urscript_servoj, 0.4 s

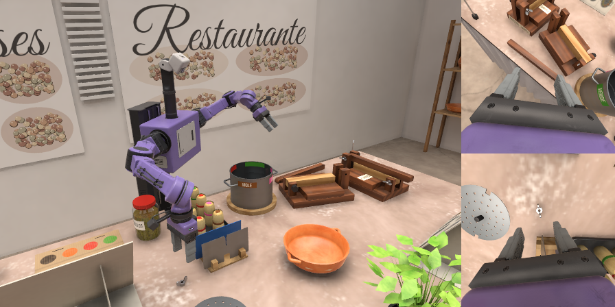R joints 120 66 48 40 71 109 51, 472 -701 123, -1 -3 -100, -89 45 0, 60. L joints 124 64 79 121 54 83 29, 544 209 268, 70 -10 -71, -14 -99 0, 70. Torso joints 633. Base. Camera 889 -1373 752, -33 87 -37, 94 34 -3
servoj([2.0990, 1.1508, 0.8386, 0.7022, 1.2368, 1.9111, 0.8953]) # right
rq_move(92) # right
servoj([2.1719, 1.1108, 1.3765, 2.1114, 0.9494, 1.4570, 0.5112]) # left
rq_move(66) # left
set_torso([0.633])
set_base([0.000, 0.000, 0.0000])

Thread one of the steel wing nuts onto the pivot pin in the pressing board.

servoj([1.9350, 1.2161, 0.8951, 0.7055, 1.3666, 1.7498, 1.0293]) # right
set_base([0.000, 0.000, -0.0002])
